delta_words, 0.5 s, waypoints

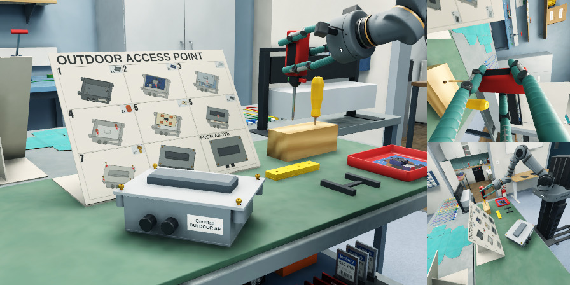R 188 49 1098, -62 26 74, -53 -83 -15, 60. Camera 314, 0 24 97, 100 -1 0

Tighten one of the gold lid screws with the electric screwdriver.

R left 48 up 18 near 162 ccw 32 tipright 1 close 14
